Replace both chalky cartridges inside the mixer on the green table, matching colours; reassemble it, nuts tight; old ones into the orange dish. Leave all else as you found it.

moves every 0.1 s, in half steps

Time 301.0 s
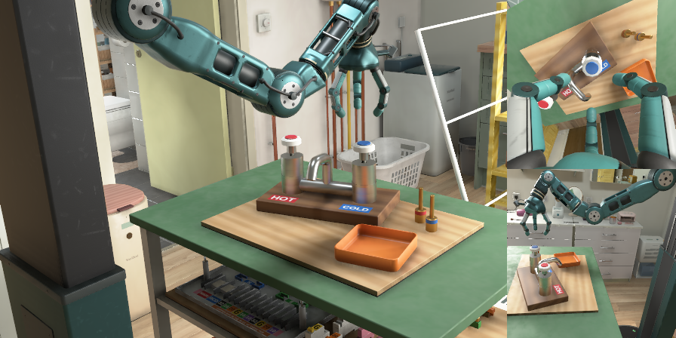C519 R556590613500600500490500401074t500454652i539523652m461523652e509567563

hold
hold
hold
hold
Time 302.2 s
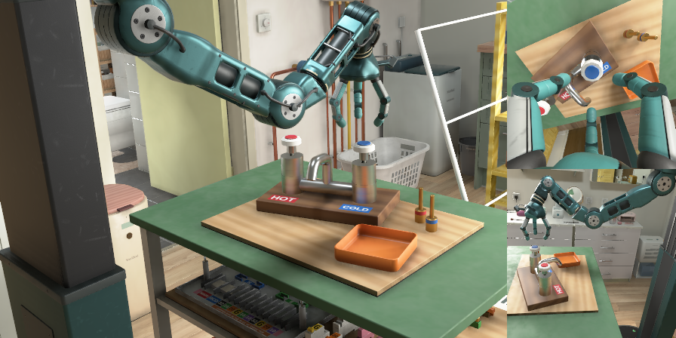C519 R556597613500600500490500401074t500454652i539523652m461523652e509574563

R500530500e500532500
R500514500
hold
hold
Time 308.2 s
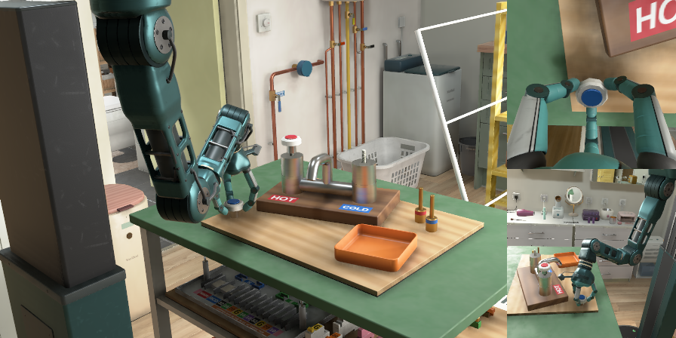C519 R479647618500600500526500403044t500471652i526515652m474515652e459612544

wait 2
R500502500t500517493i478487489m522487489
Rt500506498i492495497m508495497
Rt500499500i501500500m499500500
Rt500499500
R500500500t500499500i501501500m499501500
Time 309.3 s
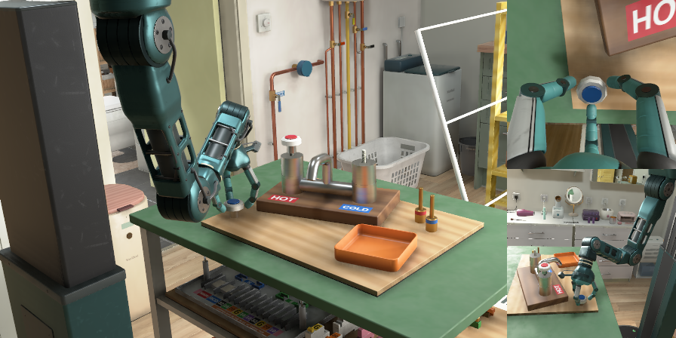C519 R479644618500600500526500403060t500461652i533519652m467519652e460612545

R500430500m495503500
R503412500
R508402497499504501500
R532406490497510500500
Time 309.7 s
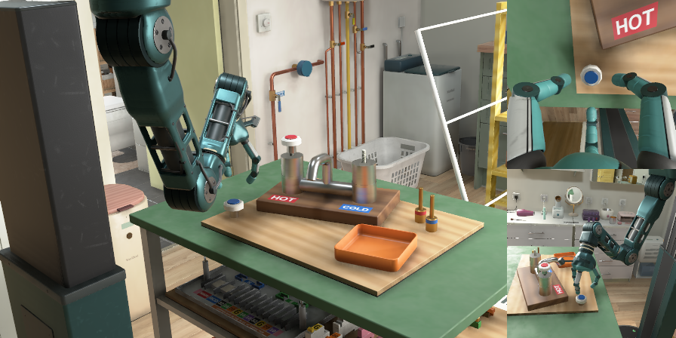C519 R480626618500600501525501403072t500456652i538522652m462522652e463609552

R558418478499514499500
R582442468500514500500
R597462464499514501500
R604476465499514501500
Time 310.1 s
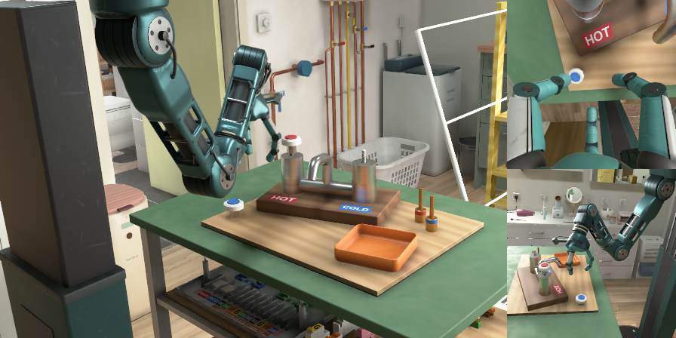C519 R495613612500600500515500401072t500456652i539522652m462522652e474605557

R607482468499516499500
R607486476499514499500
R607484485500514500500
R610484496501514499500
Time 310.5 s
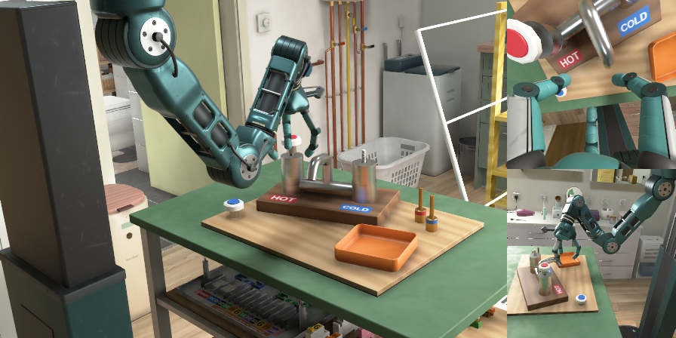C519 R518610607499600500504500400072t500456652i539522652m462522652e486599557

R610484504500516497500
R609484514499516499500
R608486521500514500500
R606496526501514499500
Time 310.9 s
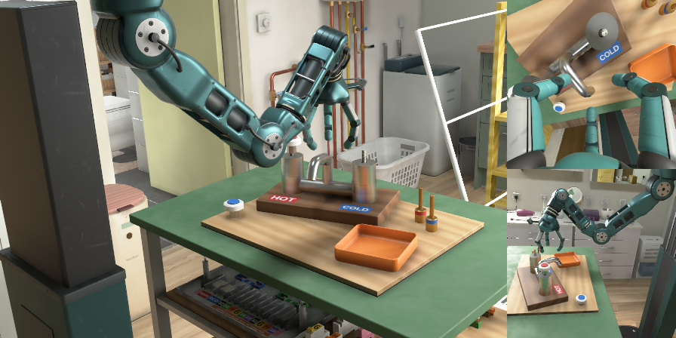C519 R538607608499600499494499400072t500456652i539522652m462522652e499589560

R601514526500514497500
R577544522500514497500
R548568514501514499500
R521576507503512497500
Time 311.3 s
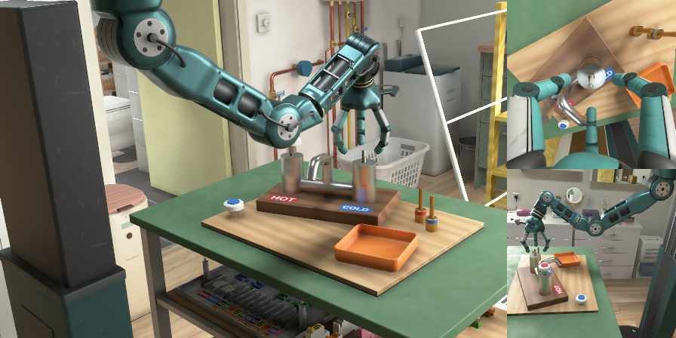C519 R558614613499600499483499401072t500456652i539522652m462522652e506582561

R506568503501508496500
R497550503
R497534500
R499518501500500500500
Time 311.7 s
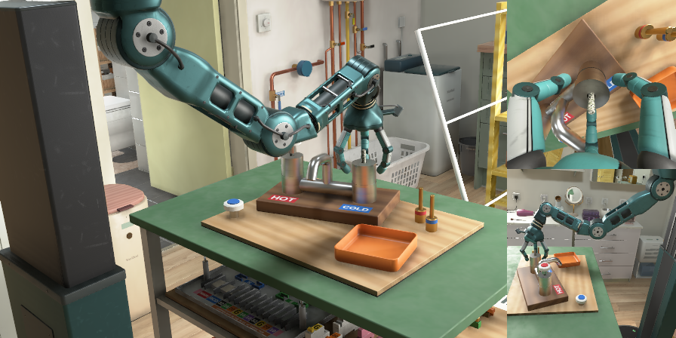C519 R559625613500600500479500402072t500456652i539522652m462522652e503586560

hold
hold
hold
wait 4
R500502500
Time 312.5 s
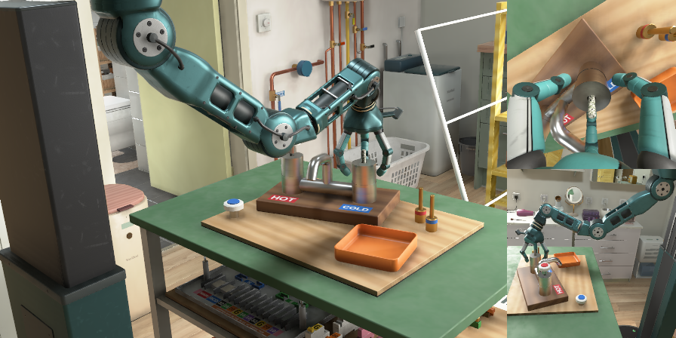C519 R559626614500600500479500402072t500456652i539522652m462522652e503586560

hold
R500500500
hold
Rt500504500i496498500m504498500
hold
Rt500504500i496498500m504498500
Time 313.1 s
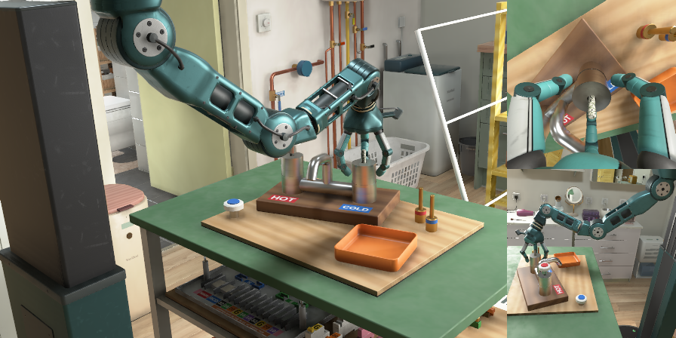C519 R559626614500600500479500402066t500458652i536521652m464520652e503586560

Rt500504500i496498500m504498500
Rt500504500i496498500m504498500
Rt500504500i496498500m504498500
Rt500504500i496498500m504498500
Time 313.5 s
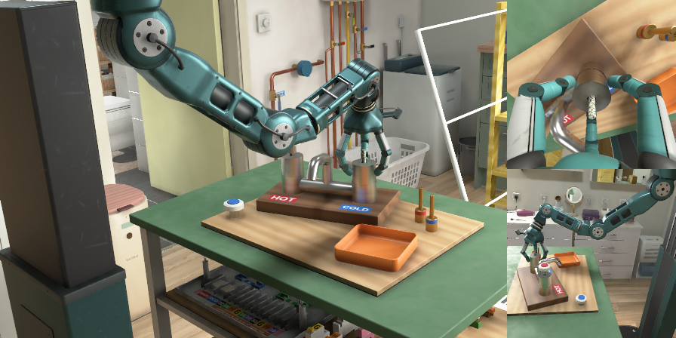C519 R559626614500600500479500402057t500463652i532518652m469518652e503586560

Rt500504500i496498500m504498500
Rt500500501i499500500m501500500
Rt500504499i494497498m506497498
Rt500508497i489494496m511494496
Rt500511496i486492495m514492495
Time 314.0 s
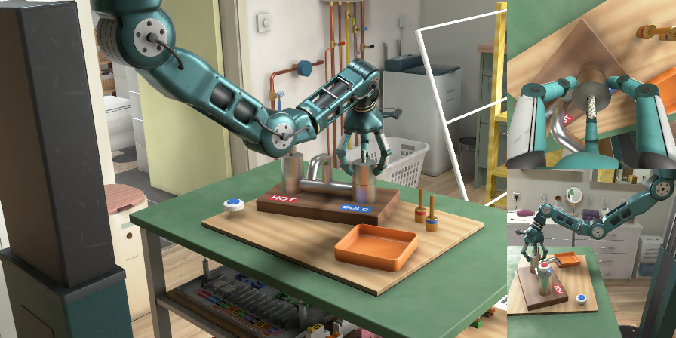C519 R559626614500600500479500402052t500465652i530517652m471517652e503586560

hold
hold
R500484500
R500464500
R500444500
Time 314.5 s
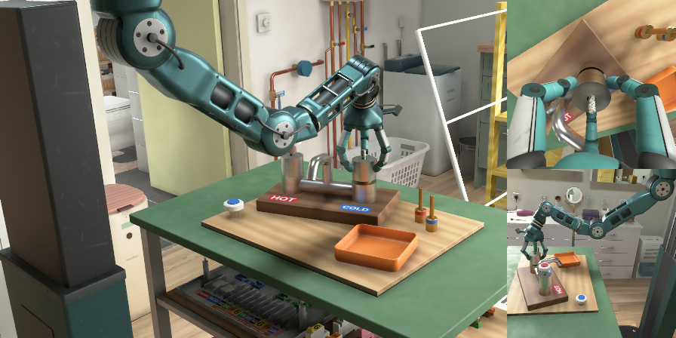C519 R559623614500600500480500402051t500466652i529517652m471517652e504585560

R500428500
R500412500
R496400499500498500500
R477402495500494500500
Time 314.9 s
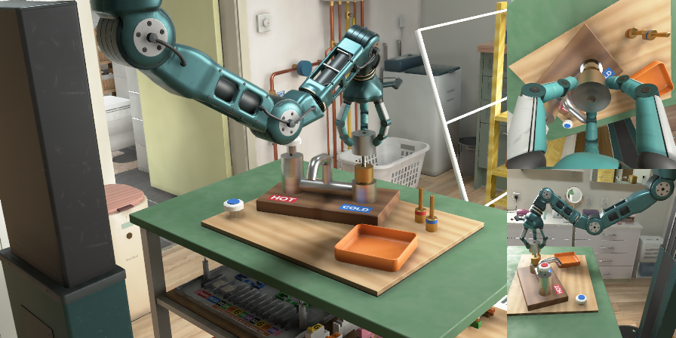C519 R559608614500600500480500402051t500466652i529517652m471517652e507579563

R452412489500490500500
R423440481506486497500
R402472477510486493500
R392502473514486491500
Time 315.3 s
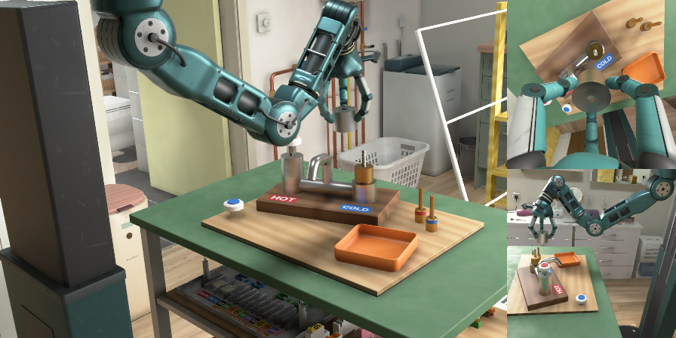C519 R545592610504600504488505401051t500466652i529517652m471517652e504583563

R392520473515486490500
R396538474513486493500
R401552476510486496500
R408564477503486500500
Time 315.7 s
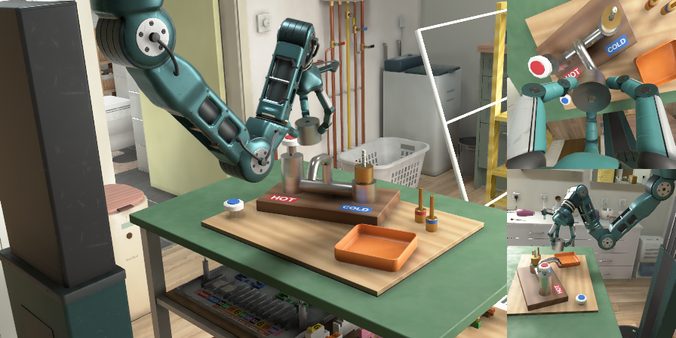C519 R523598605510598515499515401051t500466652i529517652m471517652e489599555

R413570480496486504500
R421576484487486507500
R428582485482488510500
R439590488480488512500
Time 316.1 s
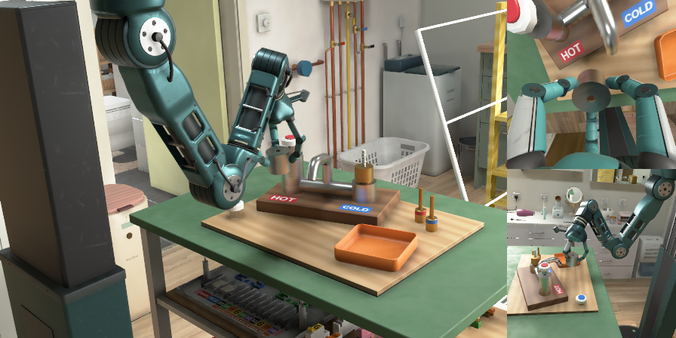C519 R506614601505600508508508401051t500466652i529517652m471517652e475608548

R452596489482486510500
R470598493489486506500
R486594497496488501500
R496580499500492500500
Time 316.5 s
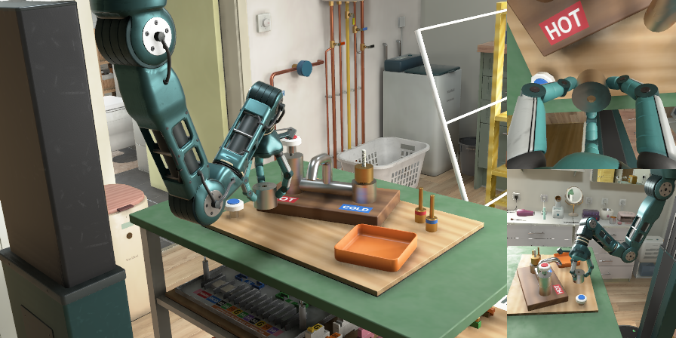C519 R499635599500600499517499402051t500466652i529517652m471517652e466612540

R499564499501494499500
R501546499
R500532500
R500516500
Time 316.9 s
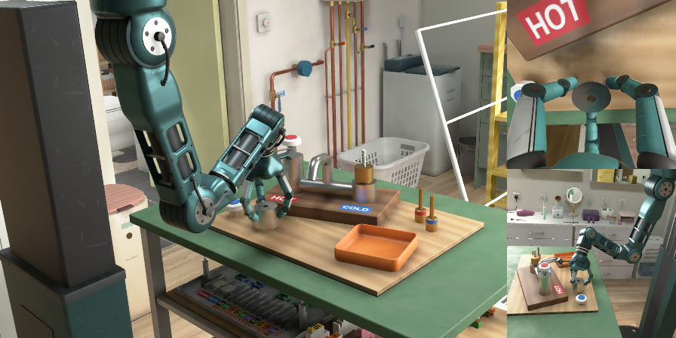C519 R499645599500600500520500402051t500466652i529517652m471517652e462614536

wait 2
Rt500507498i491495497m510494497
R500502500t500502499i497498499m503498499
R500500500t500499500i501500500m499500500
R500496500t500499500m499501500
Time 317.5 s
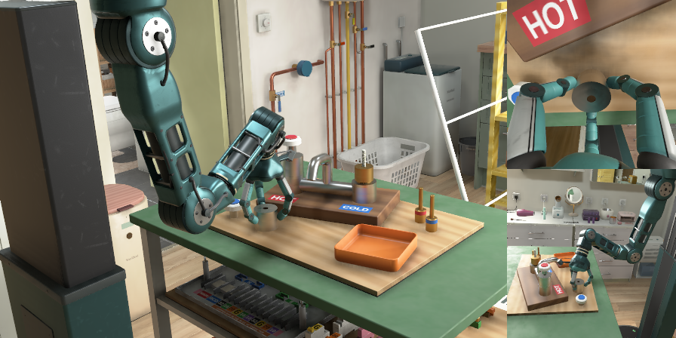C519 R499646599500600500520500402054t500464652i531518652m470517652e462614536

R500482500t500499500i501501500m499501500
R501464501t500498500i502501500m498501500
R501444501t500494500i505503500m494503500
R501426501i505503500
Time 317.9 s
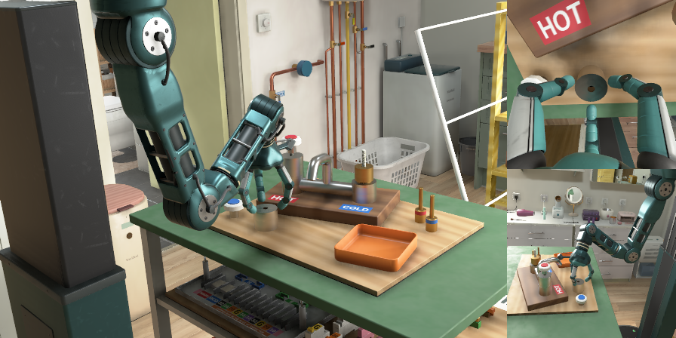C519 R499637599501600500520500402063t500460652i534520652m466520652e464613538

R509410503500510500500
R523402505499520501500
R547408512499526501500
R569418518500530500500
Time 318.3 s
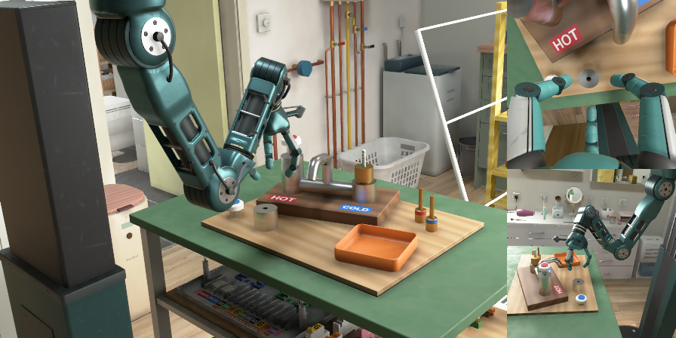C519 R506618601500600500506500400068t500458652i536521652m464521652e474608548

R589436520500532500500t500499501
R601450523500532500500i501500501
R605462524500532500500
R606470526500530500500
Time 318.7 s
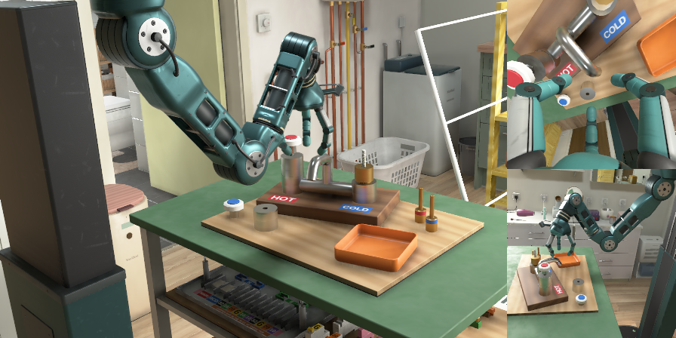C519 R524608605500600500485500401069t500457653i537521653m463521652e488599557

R608478527500530500500
R611488527500532497500
R609506526500532497500
R602526524500532497500
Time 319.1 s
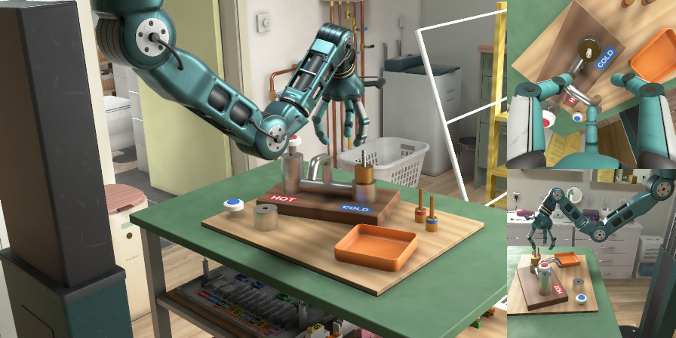C519 R549606611499600499460499408069t500457653i537521653m463521652e500588562

R579554519501530499500
R551578514503528497500
R523582505501522496500
R504572501500516497500
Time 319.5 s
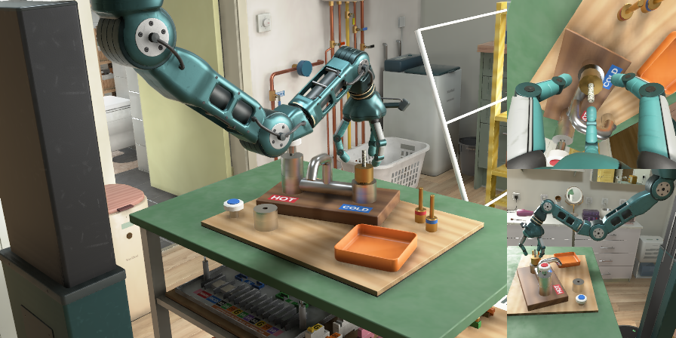C519 R559621613499600500444499417069t500457653i537521653m463521652e501586562

R499554501500510497500
R497536500
R497520500
hold
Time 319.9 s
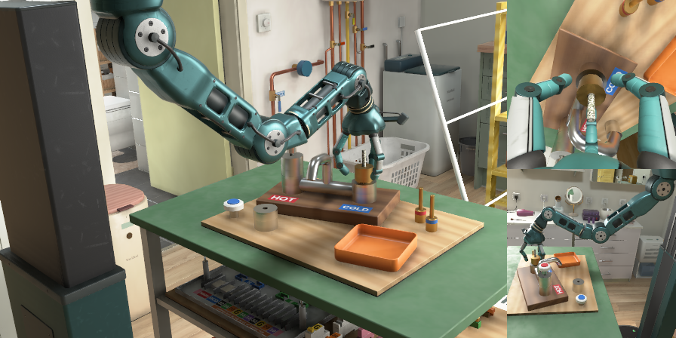C519 R559627613500600500441500419069t500457653i537521653m463521652e499589560

hold
hold
Rt500506500i495497500m504498501
hold
Rt500506500i495497500m504498500
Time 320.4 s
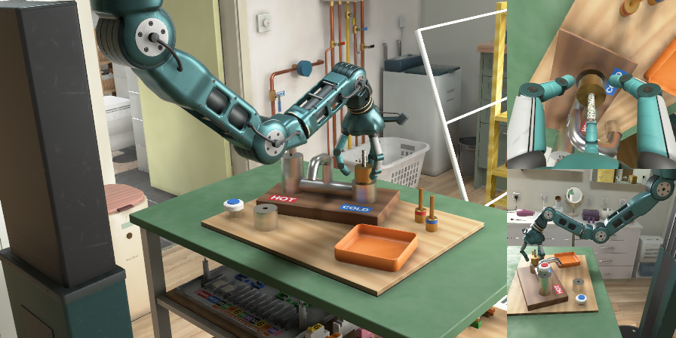C519 R559627614500600500441500419060t500462653i533519653m466519653e499589560

Rt500506500i495497500m505497500
Rt500506500i495497500m505497500
Rt500506500i495497500m505497500
Rt500506500i495497500m505497500
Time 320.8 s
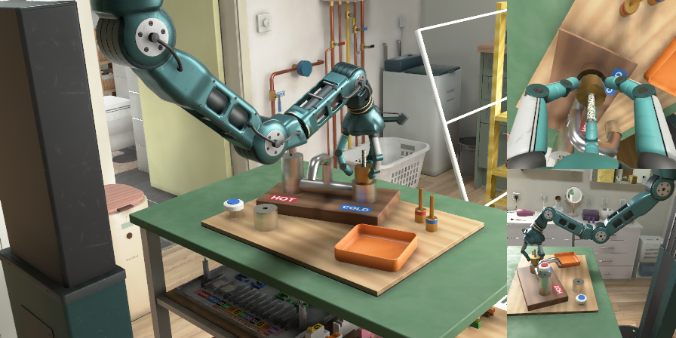C519 R559627613500600500441500419047t500469653i527516653m472516653e499589560

Rt500506500i495497500m505497500
Rt500501500i495497500m505497500
R500500500t500500499i499500499m502499499
Rt500515494i483490492m516491492
Rt500528487i469482481m530483482
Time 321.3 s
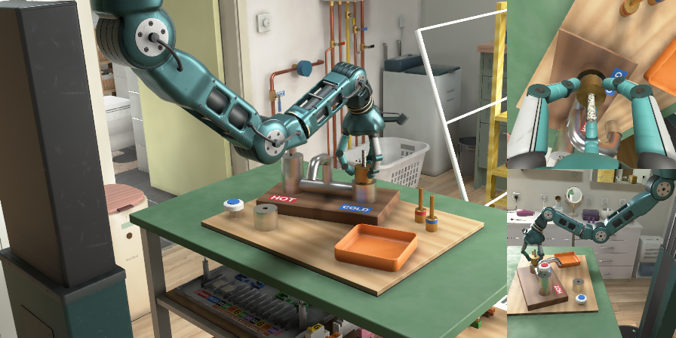C519 R559627614500600500441500419039t500472652i524514652m476514652e499589560

Rt500536480i460477470m539477471
Ri461477471
Rt500534481
hold
Rt500529486i466480478m533481479
Rt500524489i471483483m529483483
hold
Rt500525489
Rt500528486i467481479m532481479
R499496499t500531484i464479475m536479476
Rt500526488i470482482m530482482
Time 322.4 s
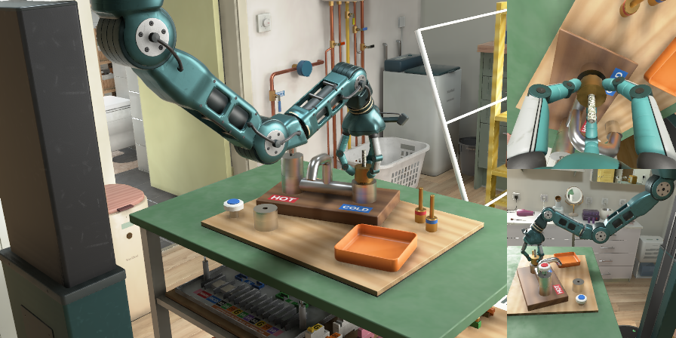C519 R559627614500600500441500419038t500473652i524514652m476514652e499589560

Ri469482481
Ri470482482
Rt500525489i471483483m529483483
R500496500500492500500t500530485i466480477m534480478
R499496499500458500500t500529486i466480478m533481479
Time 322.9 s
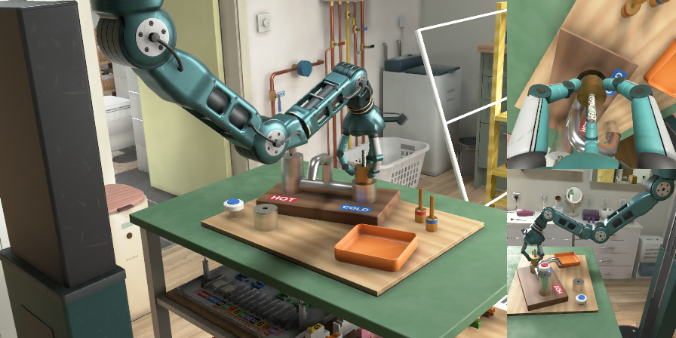C519 R559627614500600500446500416038t500473652i524514652m476514652e499589560

R499496499500418500500t500525489i471483483m529483483
R499496499500398500500t500527487i469482481m531482481
R500496497501394501500t500530485i465480477m534480478
R501496499501394501500t500533483i462478473m537478474
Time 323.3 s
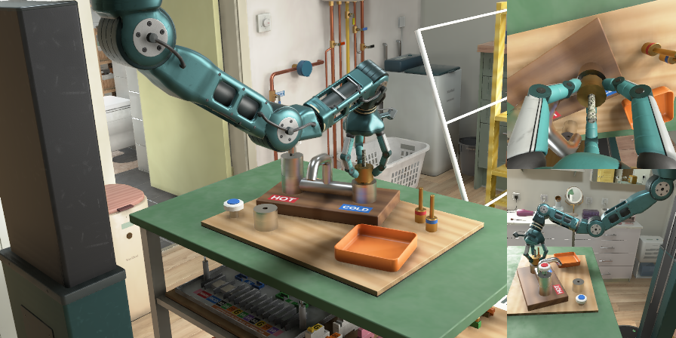C519 R559627614500600500515500401038t500473652i524514652m476514652e506583560

R500496500500402500500t500534481i461477471m539477471
R500496500500438500500
R500496500501476501500t500531484i463478475m536479475
Rt500525488i469482482m530482482
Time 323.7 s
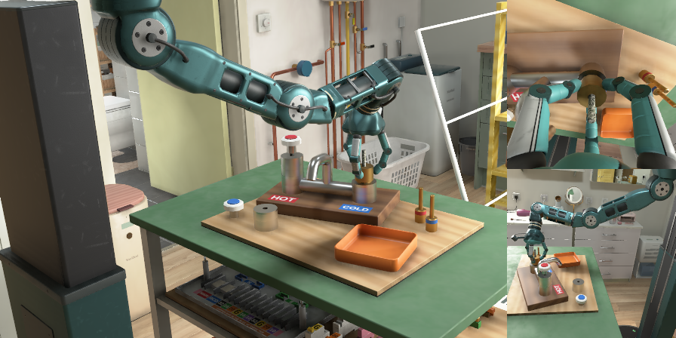C519 R559627614500600500550500413038t500473652i524514652m476514652e512573562

R499496499500500500500t500524489i471483483m529483483
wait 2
Rt500519492i477486488m523487488
R499498499t500507498i492495497m508495497
Rt500499500i501500500m499500500
Rt500499500
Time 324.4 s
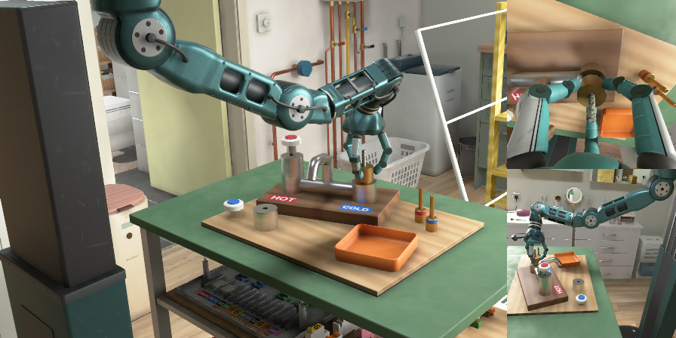C519 R559627614500600500550500413041t500472653i525515652m475514652e512573562

R500496500500502500500t500499500i501501500m499501500
R500496500500504500500t500498500i501501500m499501500
R499498499500510500500t500495500i504502500m496503500
R499502499500516500500t500489500i509505500m490506500
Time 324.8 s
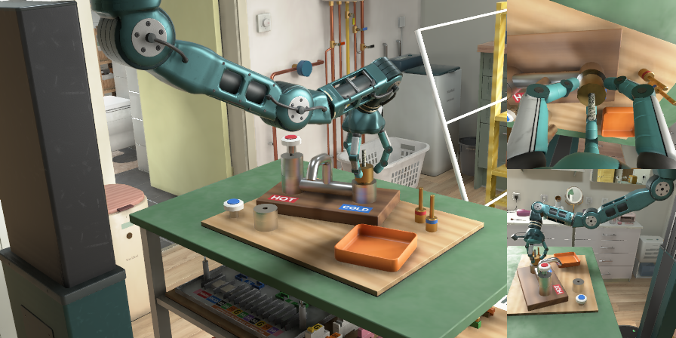C519 R559627614500600500547500412047t500468653i527516653m473516652e512574562

R500502497500518500500t500485500i513507500m487508500
R501500496500516500500t500483500i515509500m485509500
R503500494500516500500t500483500i516509500m485509500
R503500494500518500500t500483500i516509500m484509500
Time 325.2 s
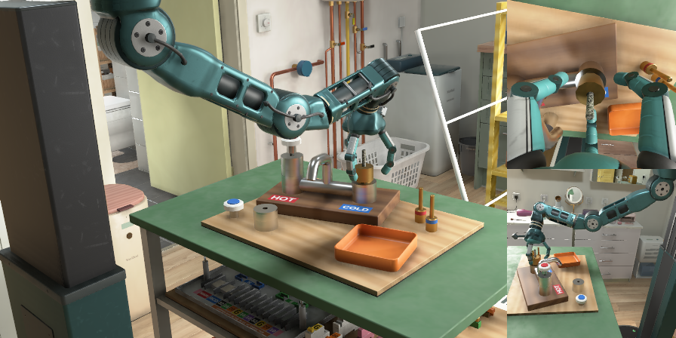C519 R559627613500600500536500407086t500448653i544525653m456525653e510577561

R500500494500518500500t500483500i516509500m484509500
R500500494500516500500
R501500493500516500500t500494499
R501500493500518500500
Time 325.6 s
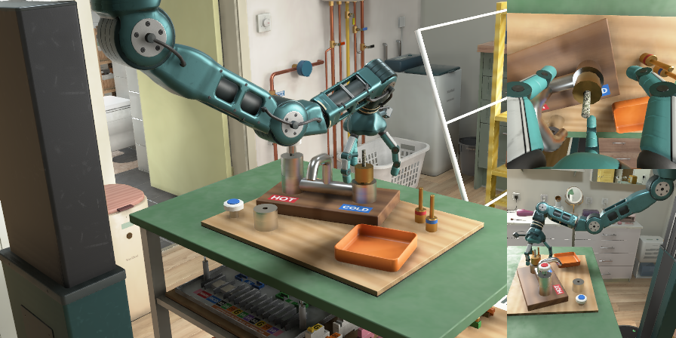C519 R559627611500600500524500403120t500432653i559534653m441534653e509580559

R499500493500518500500
R499500493499516499500
R499500493499516499500
R499500496500516500500
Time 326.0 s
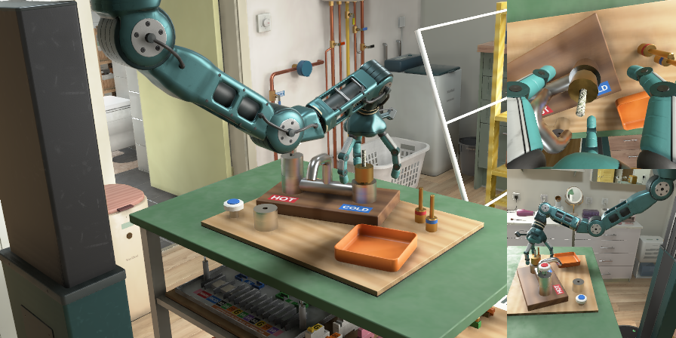C519 R559627610500600500511500401121t500431652i559534653m440534653e506584558

R497500494500518500500
R497500492500518500500
R497500494500516500500
R497500494500516500500
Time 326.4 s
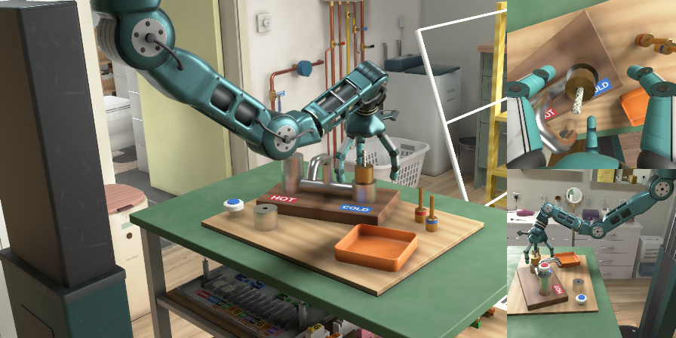C519 R559627609500600500498500400121t500431652i559534653m440534653e504586557

R497500494500514500500
R497500494500512500500
R499500493
R499500493
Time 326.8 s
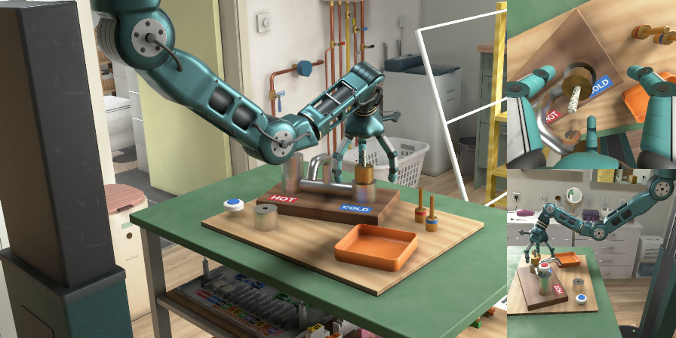C519 R558627607500600500490500401121t500431652i559534653m440534653e503588556

hold
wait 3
R500500500
R500502500
hold
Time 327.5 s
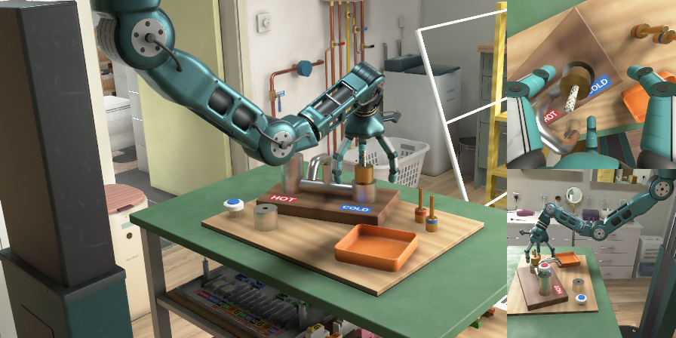C519 R558627607500600500490500400121t500431652i559534653m440534653e503589555

hold
hold
R486500475
R470500451
R466500452500502500500
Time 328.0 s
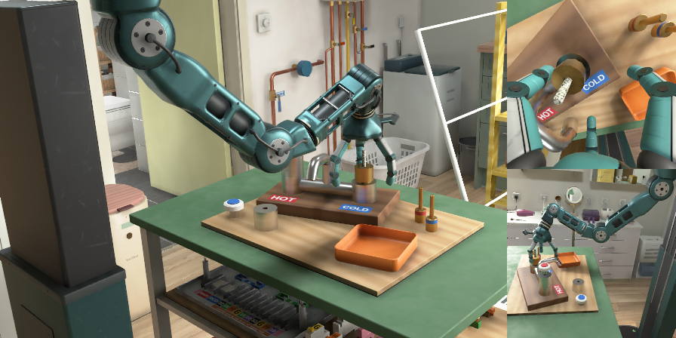C519 R555627602500600501490501400123t500428652i559534653m440534653e500593552

R473498465
R483498469t500508502
R491498469t500509502
R501500470t500508502
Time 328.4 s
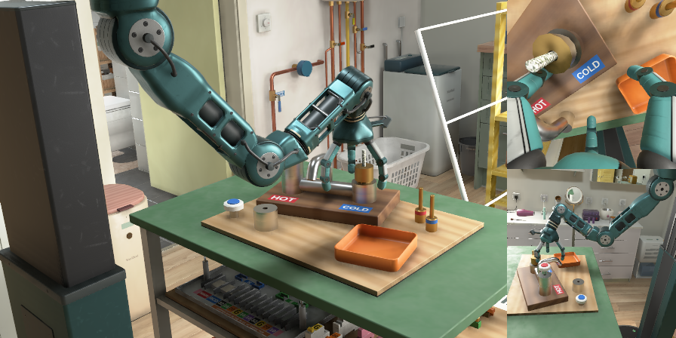C519 R550627596500600500490500400122t500429652i559534653m440534653e496597549

R510500473t500506501
R515500479
R521500484
R527500490t500499500
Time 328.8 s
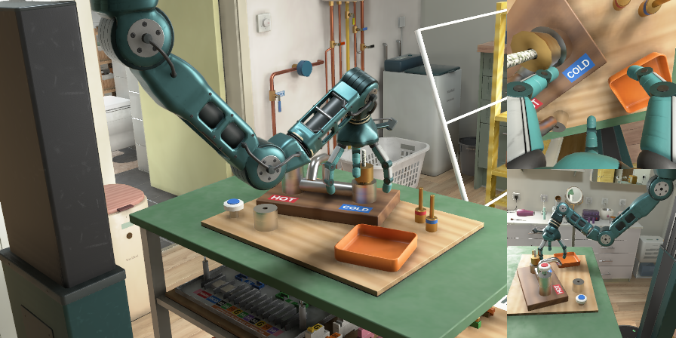C519 R552627591500600500490500401118t500436653i559534653m440534653e497597546

R532498495t500497500
R535498504t500495499
R536500512t500493499
R533500521t500491499
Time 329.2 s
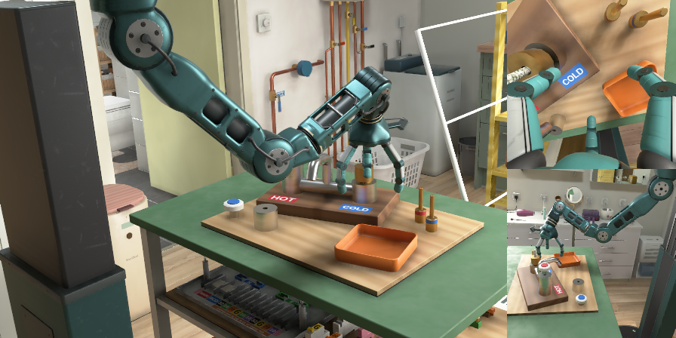C519 R558627590500600500490500401116t500439654i559534653m440534653e502593547

R527500527t500489498
R519500532t500488498
R509500534t500488498
R499498533t500490498
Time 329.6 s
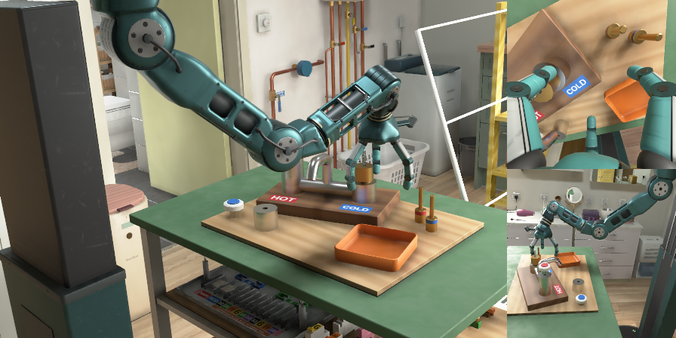C519 R564627595500600500489500401121t500431652i559534653m440534653e506589550

R490498530
R482498524
R479500516t500499500
R473500510t500502501
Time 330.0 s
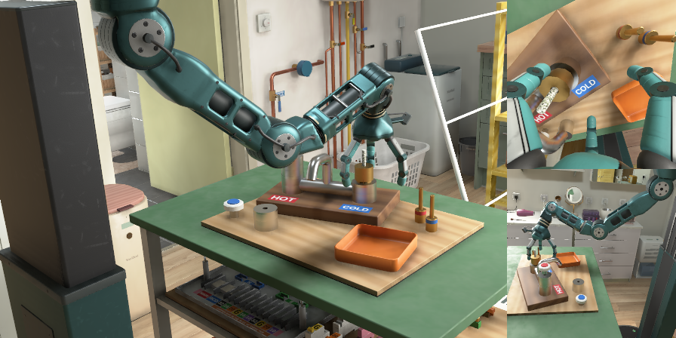C519 R561627600500600500489500401126t500424651i559534653m440534653e504589552

R470500505t500504501
R466500498t500506501
R465500490t500508502
R467500482t500510502
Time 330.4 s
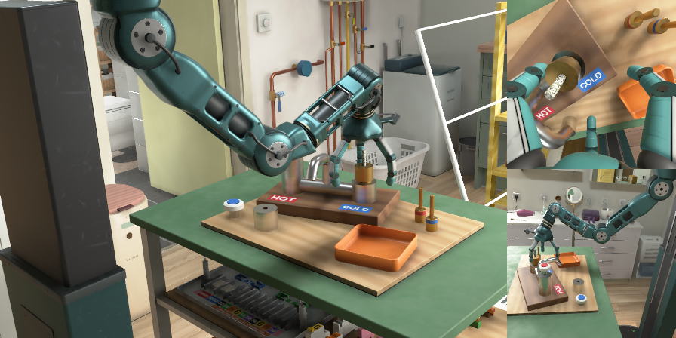C519 R555627601500600500489500401127t500423651i559534653m440534653e500593552

R474500475t500512502
R483500469t500512502
R491500469t500512502
R500500469t500510501
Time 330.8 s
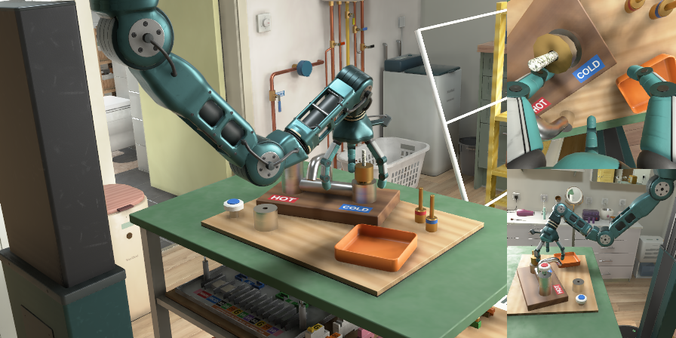C519 R550626596500600500490500400121t500432653i559534653m440534653e497597549

R508500472
R515500479t500501500
R518500484t500495500
R524498490t500494500
